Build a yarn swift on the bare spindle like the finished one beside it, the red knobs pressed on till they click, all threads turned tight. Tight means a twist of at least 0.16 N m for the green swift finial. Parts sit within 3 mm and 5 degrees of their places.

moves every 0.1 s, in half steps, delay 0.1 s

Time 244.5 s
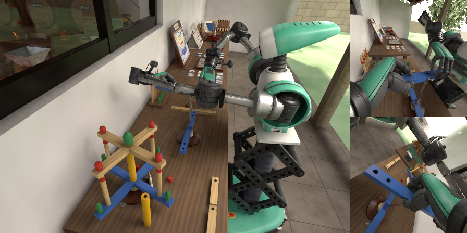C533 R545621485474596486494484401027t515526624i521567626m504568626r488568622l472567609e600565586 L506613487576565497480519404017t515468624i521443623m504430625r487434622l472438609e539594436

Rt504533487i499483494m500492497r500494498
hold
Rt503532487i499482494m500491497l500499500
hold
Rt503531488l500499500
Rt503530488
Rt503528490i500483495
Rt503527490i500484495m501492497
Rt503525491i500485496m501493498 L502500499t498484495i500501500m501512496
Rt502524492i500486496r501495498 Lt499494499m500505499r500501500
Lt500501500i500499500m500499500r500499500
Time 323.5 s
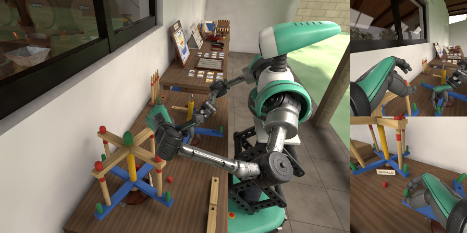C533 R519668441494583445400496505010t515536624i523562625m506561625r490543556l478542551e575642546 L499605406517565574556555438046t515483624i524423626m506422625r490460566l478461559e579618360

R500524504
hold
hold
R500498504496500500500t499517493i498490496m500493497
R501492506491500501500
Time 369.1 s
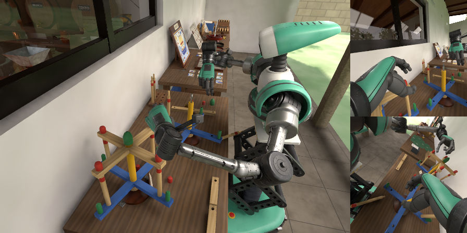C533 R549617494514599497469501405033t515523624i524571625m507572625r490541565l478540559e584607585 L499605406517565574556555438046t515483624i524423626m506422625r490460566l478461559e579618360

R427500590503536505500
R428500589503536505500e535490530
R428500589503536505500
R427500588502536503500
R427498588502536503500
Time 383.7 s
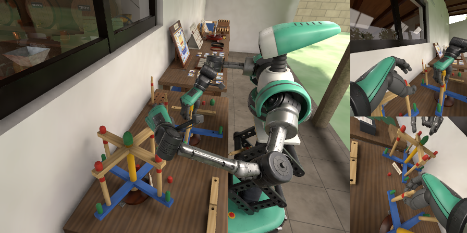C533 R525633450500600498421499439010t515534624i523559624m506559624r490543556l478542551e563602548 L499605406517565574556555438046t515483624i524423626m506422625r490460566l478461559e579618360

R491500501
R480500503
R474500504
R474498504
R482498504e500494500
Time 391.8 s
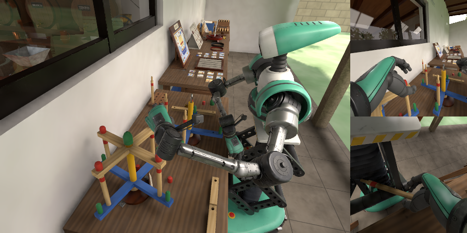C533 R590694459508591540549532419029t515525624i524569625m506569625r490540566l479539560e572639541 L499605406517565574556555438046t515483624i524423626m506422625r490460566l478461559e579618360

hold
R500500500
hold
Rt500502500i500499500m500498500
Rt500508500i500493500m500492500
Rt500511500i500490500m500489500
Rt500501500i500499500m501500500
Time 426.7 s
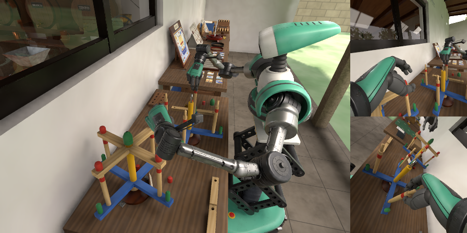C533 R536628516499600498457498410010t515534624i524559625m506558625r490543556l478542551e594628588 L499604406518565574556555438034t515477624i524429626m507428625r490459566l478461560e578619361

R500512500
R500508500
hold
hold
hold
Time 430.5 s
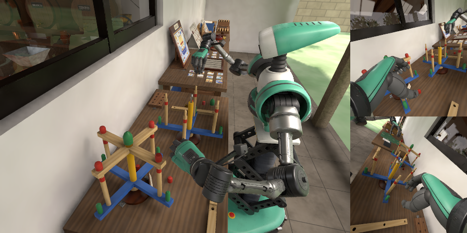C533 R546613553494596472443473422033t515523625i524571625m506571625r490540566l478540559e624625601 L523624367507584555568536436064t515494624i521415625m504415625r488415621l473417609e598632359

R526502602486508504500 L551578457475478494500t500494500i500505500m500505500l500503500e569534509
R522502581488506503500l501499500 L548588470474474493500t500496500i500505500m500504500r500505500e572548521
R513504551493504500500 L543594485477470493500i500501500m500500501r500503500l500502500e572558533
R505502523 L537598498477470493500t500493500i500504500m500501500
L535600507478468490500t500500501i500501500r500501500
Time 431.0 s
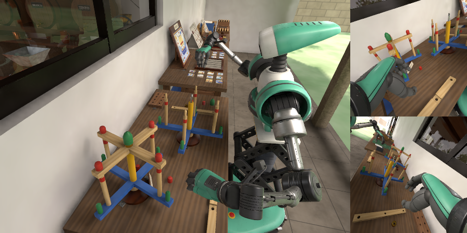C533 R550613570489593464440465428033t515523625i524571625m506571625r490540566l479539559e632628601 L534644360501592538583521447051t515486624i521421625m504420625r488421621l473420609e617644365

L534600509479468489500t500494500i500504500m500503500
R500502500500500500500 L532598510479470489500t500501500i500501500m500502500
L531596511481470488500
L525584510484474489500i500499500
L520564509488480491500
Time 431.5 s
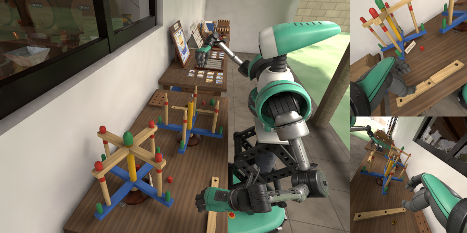C533 R550613570490593464440465428033t515523625i524571625m506571625r490540566l479539559e632628601 L542670362502598521595504470046t515483624i521423625m504422625r488422621l473420609e634653378

L512540504492488495500
L507518503
hold
hold
hold
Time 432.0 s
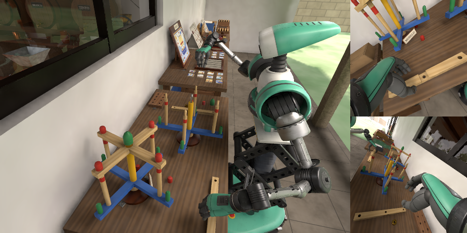C533 R550613570490593464440465428033t515523625i524571625m506571625r490540566l479539559e632628601 L544677363504599517597500477046t515484624i521423625m504423625r488422621l473420609e637654381

L497522499
L496546500t500497500i500503500m500503500r500503500l500502500
L496554500499500498500t500496500i500502500m500501500r500504500l500504500
L498546501t501486498i500507499m500503499
L500528500t500499500i500501500m500501500
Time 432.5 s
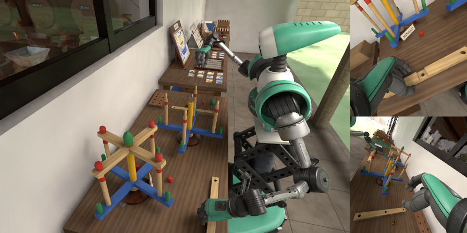C533 R550613570490593464440465428033t515523625i524571625m506571625r490540566l479539559e632628601 L544688363504599516597499477035t516476624i521427625m504425625r488425621l472424609e638656383

Lt500490498i500506499m500504499
L500500500t499505501i500499501m500501501
Lt500500501i500501501m500502501r500503500l500502500
Lt500504501i500503501m500506501r500508500l500508500
Li500506500m500505500r500507500l500510500
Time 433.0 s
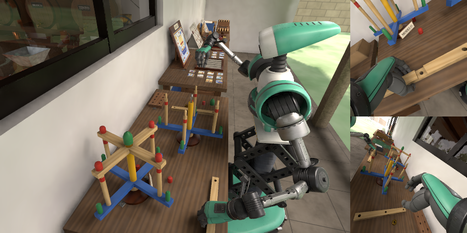C533 R550613570490593464440465428033t515523625i524571625m506571625r490540566l479539559e632628601 L544689363504599516597500477034t515477624i521429626m504428626r488429622l472427609e638656383

Li500507500m500506500l500505500
Lt500499500i500502500m500501500r500504500l500503500
Lt500491498i500504498m500502499r500505500l500503500
Lt501480495i500509497m500504498
Lt503469490i499516495m500508497r500504499l500504500
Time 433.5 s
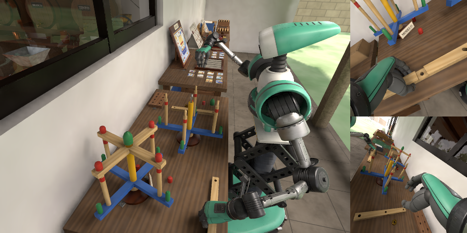C533 R550613570490593464440465428033t515523625i524571625m506571625r490540566l479539559e632628601 L544689363504599516597500477026t515475624i521434625m504434625r488435622l472435609e638656383

L500496500t503469490i499516495r500506498
L500482500i499517495m500508498
L500466500i500518494l501503499
L500456500t501471489l501502499
L500458500r501504499
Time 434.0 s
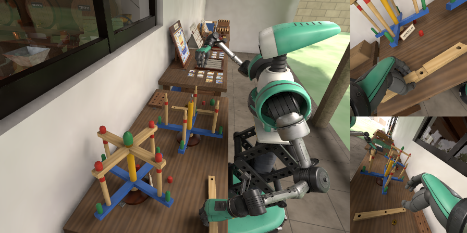C533 R550613570490593464440465428033t515523625i524571625m506571625r490540566l479539559e632628601 L544682363504599516597500477024t517474624i521434626m504435625r487437621l473438609e637655382

L500472500t500473490i499517494m501506497
Lt499474491
Lt499476492i499516495m500506498r500503499
Lt498476492i500515495l499500500
L501494502m500505498
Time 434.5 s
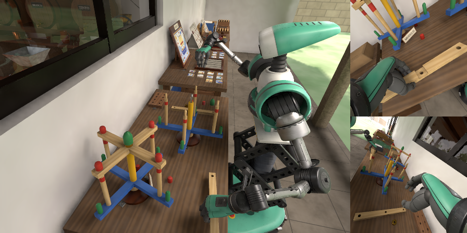C533 R550613570490593464440465428033t515523625i524571625m506571625r490540566l479539559e632628601 L544679363504599516597500477024t517474624i521434625m504435625r487437621l472438609e637655381

L500472504503502501500
L499446510503504501500t498477492l501500500
L500418514501504502500l501501500
L500398519501506502500t498476492
L501388521501506502500t499473491i499516495m500506498l500501500
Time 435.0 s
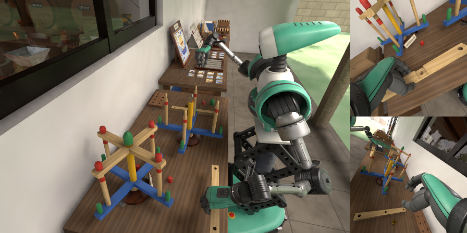C533 R550613570490593464440465428033t515523625i524571625m506571625r490540566l479539559e632628601 L544664366504598517597501474025t516474624i521435625m504435625r487436621l472437609e635652377

L500384519501506502500t499471490i499517495m500507498r501504499
L500384519502506503500t499471489
L501386521504506502500i500517494e461462456
L499388524503506501500t499472490e469446451
L497390530501506502500t499474491i500516495m501506498e473436449
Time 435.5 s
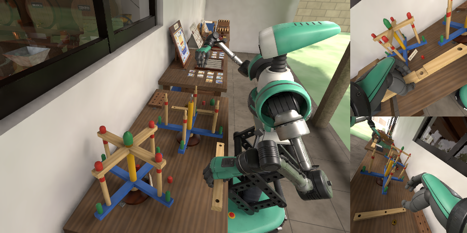C533 R550613570490593464440465428033t515523625i524571625m506571625r490540566l479539559e632628600 L544634371502598518595503469024t516474624i521435625m503435625r488436621l472437609e626643365

L496394543501506502500t499475492i500515495e465442456
L493400556503506501500t498476492i500514495m501505498e455448462
L488410571503506501500t498477493i500513496r500503499
L486426584504504500500t498478493
L482444596t498477493
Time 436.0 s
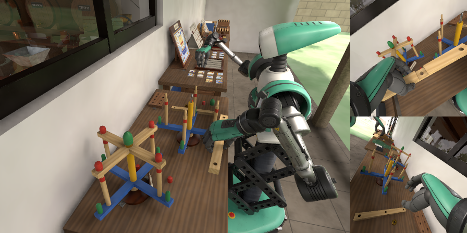C533 R550613570490593464440465428033t515523625i524571625m506571625r490540566l479539559e632628601 L541610387503598519593504464025t515475624i521435625m504435625r488436621l472437609e614628356

L480460604504502500500
L479478610t499475492i499514496
L478490613
L478498613504500500500t499473491
L478504613
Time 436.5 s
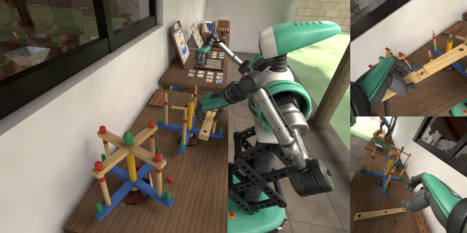C533 R550613570490593464440465428033t515523625i524571625m506571625r490540566l479539559e632628601 L536604415504598521593504464025t515475624i520435626m504435625r488436621l472437609e602615352

L475506612504500500500
L477506614503500498500t499475491i500514495
L477504614
L477504614504498500500
L475504612
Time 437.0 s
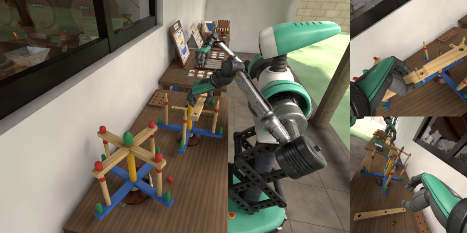C533 R550613570490593464440465428033t515523625i524571625m506571625r490540566l479539559e632628601 L530606448506597523593503464025t515474624i521435625m504435625r488436621l472437609e587593355

L475504612504500500500t499471490i500516495m500506498r500504499e430414546
L477506611e428420559
L477510604t500470489e434430565
L482522577500500500500t500471490e449452555
L489532547496500498500
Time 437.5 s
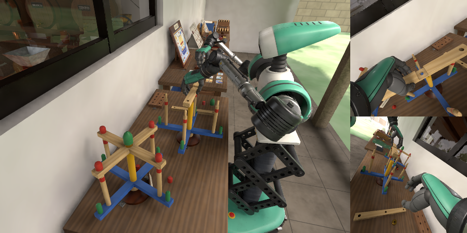C533 R550613570490593464440465428033t515523625i524571625m506571625r490540566l479539559e632628601 L526609472507597523593502464025t515474624i521435625m504435625r487436621l472437609e570574369

L493524519t499473491i499515495
L498508504
L499498498501500502500t499474491i499514495r501504499
hold
hold
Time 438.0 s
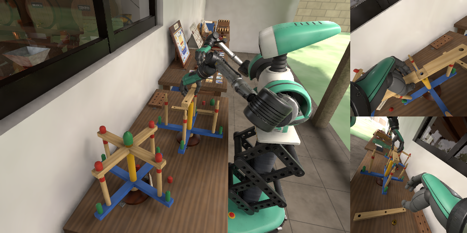C533 R550613570490593464440465428033t515523625i524571625m506571625r490540566l479539559e632628600 L525612474507597521593501464025t515475624i521435625m504435625r488436621l472437609e568572372

hold
L498500501500498500500
L497504502498494501500
L495506503498492501500
L497506502498492501500t500473491i500515495
L498502501
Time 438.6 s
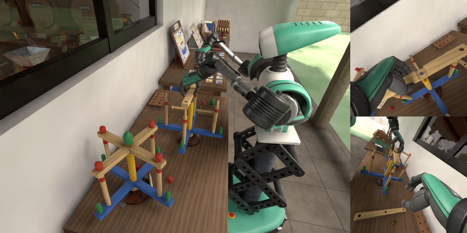C533 R550613570490593464440465428033t515523625i524571625m506571625r490540566l479539559e632628600 L524613474506598520595501468025t515475624i521435625m504435625r488436622l472437609e567571373

hold
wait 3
L500500500
L500502500501500497500
L502504499
L502508499
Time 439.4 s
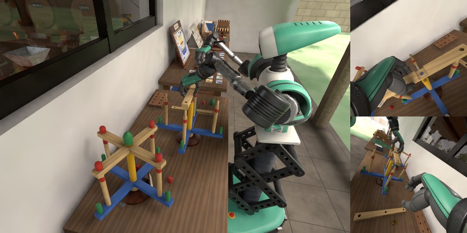C533 R550613570490593464440465428033t515523625i524571625m506571625r490540566l479539559e632628600 L524614474507598520595500469025t515475624i521435625m504435625r488436622l472437609e567571374

L500510500
L501510502
L501510502
L500510500
L500510500
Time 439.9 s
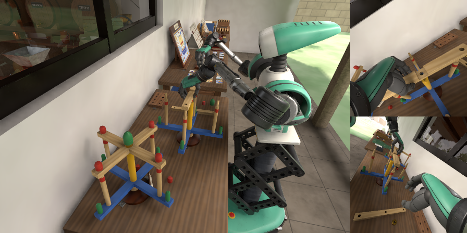C533 R550613570490593464440465428033t515523625i524571625m506571625r490540566l479539559e632628600 L524617474507598520595500469025t515475624i521435625m504435625r488436622l472437609e567572374

L500508500
hold
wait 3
L502498499
L502500499
L502504499
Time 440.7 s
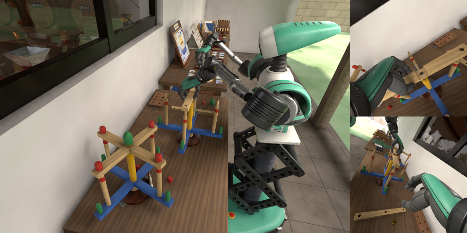C533 R550613570490593464440465428033t515523625i524571625m506571625r490540566l479539559e632628600 L524618474507598520595500469025t515475624i521435625m504435625r488436622l472437609e567572373

L500508500
L500510500
L501510502i499514496
L503510501
L503512501
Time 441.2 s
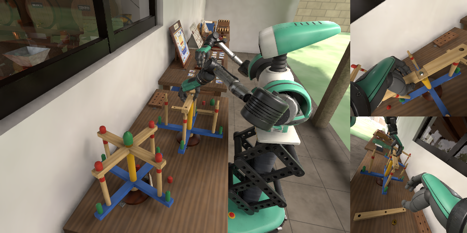C533 R550613570490593464440465428033t515523625i524571625m506571625r490540566l479539559e632628600 L524621474507598520595500469025t515474624i520435625m504435625r488436622l472437609e566572373

L500512500
L500512500t500475492m500505498
L500510500
L500510500t499476492i500513495
L500510500
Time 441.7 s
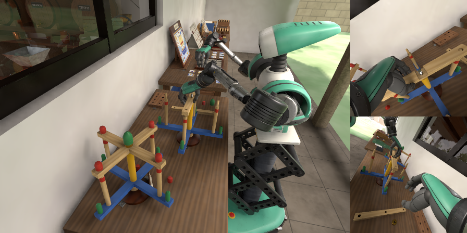C533 R550613570490593464440465428033t515523625i524571625m506571625r490540566l479539559e632628600 L524624474507598520595500469025t515474624i520435626m504435625r488436622l472437609e566573373

L500510500i500513496
L500510500t500473491i500514496m501506498
L500512500t500471490i500516495
L500510500r500505498
L501506502
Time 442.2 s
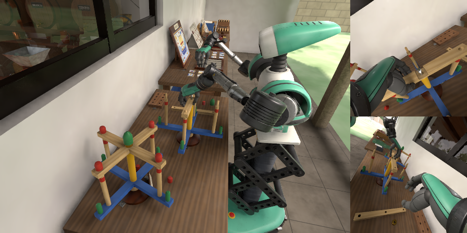C533 R550613570490593464440465428033t515523625i524571625m506571625r490540566l479539559e633628600 L524627474507598520595500469025t515474624i521435625m504435625r488436621l472437609e565574373

hold
Lr500504499
hold
Ri500501500
Rt500495501i499506502m500503501r500500501
Rt500485502i499518503m500512502r499499515l501498506
Rt500473500i498524501m499524502r498510540l500502529
Rt500471498i497523498m498529500r496545554l496528547
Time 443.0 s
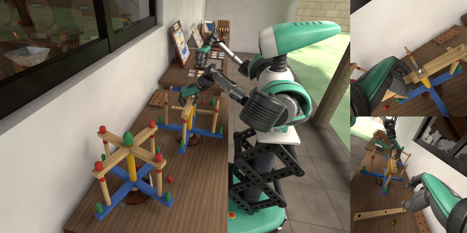C533 R550613570490593464440465428052t515514626i523583628m506578627r490538574l480537563e632628600 L524628474507598520595500469025t515474624i521435625m504435625r487436621l472437609e565574373

Rt500479496i498518496m498524498r498568539l492561538
Rr499551517l493561515
Rt500496499r501524500l497536498
Rr500510498l500513495
Rl500505497
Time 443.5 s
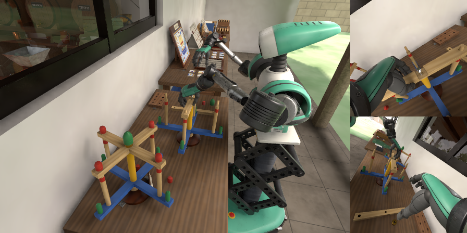C533 R550613570490593464440465428096t515488623i521605624m504606625r488600623l472599605e632628600 L524628474507598520595500469025t515474624i521435625m504435625r487436621l472437609e565574373

Rl499505497 Lt500473491i500514495
L500500500t500487497i500507498m500503499r500502499l500501500
Lt500501500i499500500m500499500r500499500l500499500
Li500499500
Lt500501500i500498500m500498500r500498500l500498500
Lt500501500i500498500m500498500r500497500l500497500
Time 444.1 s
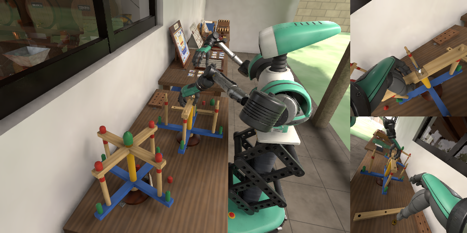C533 R550613570490593464440465428096t515488623i521605624m504606625r487607622l472602604e633628600 L524628475507598520595500469028t515477624i520433625m504434625r487435621l472436609e565574373

Lt500502500i500497500m500497500r500497500l500496500
Lt500503500
Ri500498501m500499500r500499500l500501500 Lt500501500i500499500m500499500r500498500
R495512496502498499500t500502501i500497501r500497500 L500482496t500505500i500494500m500494500r500492500l500490500
R488534491506494499500t500507502i500493502m500498500r500494500l500498501 L499458491t500505500i500492500m500492500r500491500l500488500e509500492
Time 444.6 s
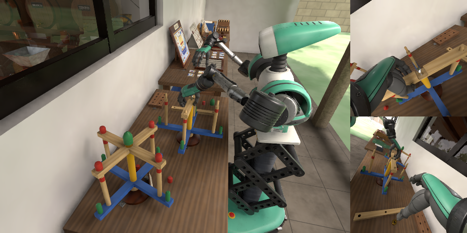C533 R550613570490593464440465428096t515488623i521605624m504606625r487606622l472602603e632628600 L524628474507598520595500469034t515479624i521430625m504431625r487431621l472432609e566574373

R480562487511488498500t500504501i500495501m500495500 L502442468501500502500r500492500
R475584483514482496500t500506501i500496500m500495500r500495500 L508442436502500503500
R470596479517478497500t500504500i500497499m500490500r500495500l500496502 L514452409504500502500
R469600477518478498500t500504500i500496499m500495500r500494500l500495503 L522464395506500501500
R469600477519478500500t500508500i500496500m500491500r500495500l500494503 L523472386507500503500
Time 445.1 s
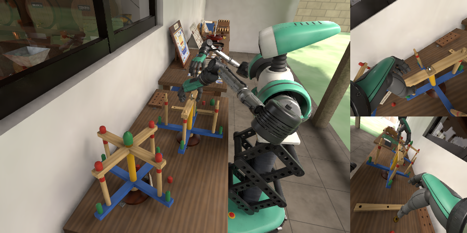C533 R544633566497596474451476417087t515495624i521597625m504598625r487598622l472599605e627632598 L526614460505597523595503469046t515484624i521422625m504423625r487422621l472420609e579584360

R469602477519478500500t500507499i500494500r500494500l500493503 L523474386507500503500
R469602477519478500500t500507499i500494500m500490500r500490500l500493502 L521480386508502502500
R470602479519478500500t500508500i500494500m500495500r500494500 L518488385510504501500
R470600479517478501500t500511500i500491500m500491500r500492500l500494501 L516504382514506500500e583614498
R472596477517478504500t500504500i500494500m500495500r500495500l500494500 L511518382519510500500e582606510
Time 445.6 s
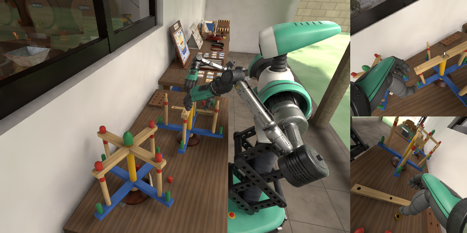C533 R536660561501599490468490406066t515507625i521588625m504587625r487587621l472588609e618639593 L531609431502595531594508468046t515484624i521422625m504423625r487422621l472420609e601615353

R476582480515482505500t500507500i500494500m500495500r500495500 L506538385523514500500e579598521
R482562486512486504500t500503500i500495500m500495500r500495500l500496500 L501552391526516500500e566584530
R489538493508492502500i500495500m500495500r500495500l500497500 L496566399529518498500e551566529
R496516498t500503500i500496500 L492574408531522497500
Rt500504500m500499500 L491570425527520497500
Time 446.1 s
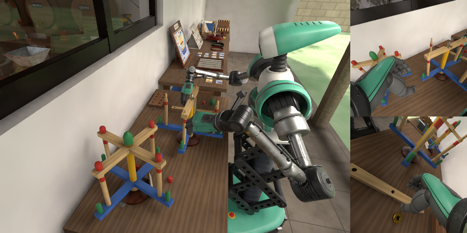C533 R531676558500600500481500402049t515514625i521579625m504579625r487579622l472581609e613643589 L532621404509585553590517459046t515484624i521422625m504423625r487422621l472420609e616635359

Rt500501500m500499500 L491556444522516498500
R500500500t500503500i500498500m500498500 L496536467513510499500
Rt500499500i500500501m500499500 L499514487
Ri500501500
Rt500499500i500501500m500501500 L500498500
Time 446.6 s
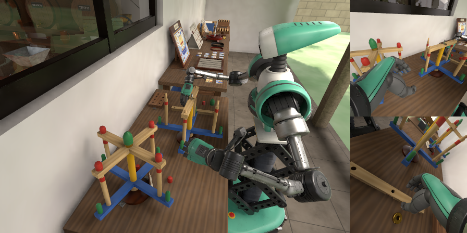C533 R530677558499600500481500402045t515517625i521577626m504577625r487578622l472580609e613643589 L530631394515576563585522453046t515484624i521422625m504423625r487422621l472420609e616638361

hold
R499514498500498500500 L500500500
R498536497t500501500i500499500m500499500
R498552497499498498500m500499500r500496500l500496500
R500552500t501510498i500495499m500497499
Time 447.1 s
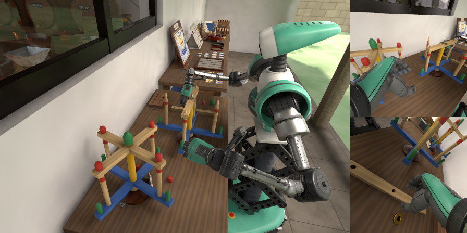C533 R530683557500600500482500402045t515517625i521577625m504577625r487577622l472579609e613645587 L530631394515576563585522453046t515484624i521422625m504423625r487422621l472420609e616638361

R500536500t500503500i500497500m500497500r500498500l500498500
R500518500t501507499i500496500m500497500r500498500l500499500
Rt501516497i500491499m500494499r500499500
Rt500503500i500498500m500499500r500496500l500496500
Rt500509498i500495499m500497499r500494500l500493500
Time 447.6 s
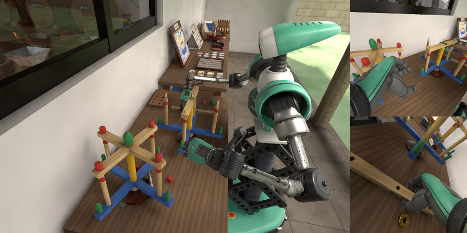C533 R530688558500600500482500402027t516528623i521570625m504572625r487574622l472576609e613646586 L530631394515576563585522453046t515484624i521422625m504423625r487422621l472420609e616638361

Rt501516495i500490498m500495499
Rt502525491i499485496m500493498
Rr500495499
R500488500t502525491i499484496m500492498l500497500
R500470500
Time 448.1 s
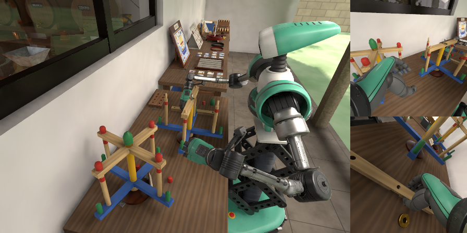C533 R530688558500600500482500402025t516530623i520569625m504570624r487570622l472570609e613646587 L530631394515576563585522453046t515484624i521422625m504423625r487422621l472420609e616638361

R500456500i500483495m500492498r501495499
R502454499i500483495
R500466500
R500482500
R500496500500498500500
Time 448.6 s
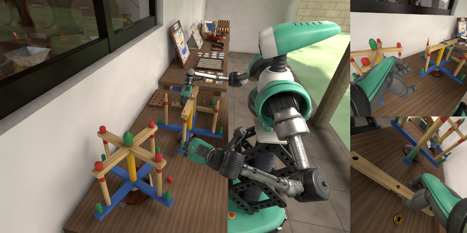C533 R530679558500600500482500402024t516530623i521569625m504569625r488568622l472567609e612644588 L530631394515576563585522453046t515484624i521422625m504423625r487422621l472420609e616638361

hold
hold
R502494499
R507472496499500503500
R513446490500500507500
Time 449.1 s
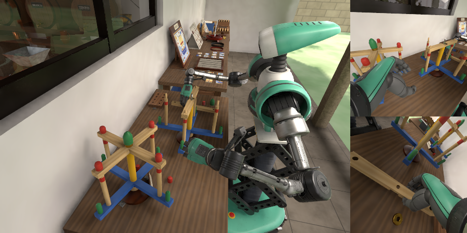C533 R530678557500600500483500401024t516530623i521569625m504569625r488568622l472567609e613643588 L530631394515576563585522453046t515484624i521422625m504423625r487422621l472420609e616638361

R518418484499500510500
R522398479498500513500
R523386476500498514500
R525386475500498514500
R525386475497498514500t500526490
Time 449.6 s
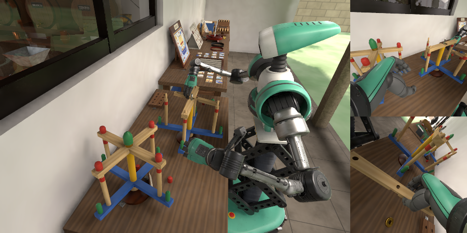C533 R535654552488599500484498401024t517530623i521569625m504569625r488568622l472567609e616638593 L530631394515576563585522453046t515484624i521422625m504423625r487422621l472420609e616638361

R522388475497498514500e492470514
R517390466497500511500
R513394457498500508500
R502402440
R493412424
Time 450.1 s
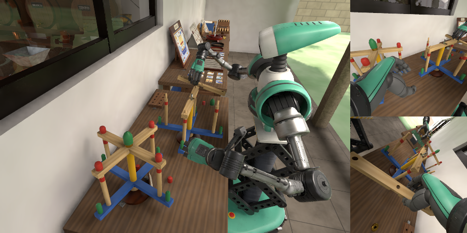C533 R540626543478598498485495401024t516530623i521569625m504569625r488568622l472567609e608631594 L530631394515576563585522453046t515484624i521422625m504423625r487422621l472420609e616638361

R480428411500500496500
R472446402499500491500
R462466397499502487500
R457482393499502484500
R451494391498502482500
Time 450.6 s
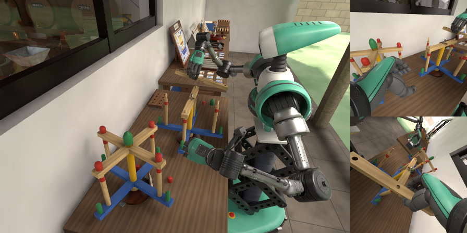C533 R532612516487599499484497401024t516530623i521569625m504569625r488568622l472567609e583622581 L530631394515576563585522453046t515484624i521422625m504423625r487422621l472420609e616638361

R449500392498502482500
R449504395498502482500
R451506399498502482500
R460506417498502485500
R472504440498500489500e477478455
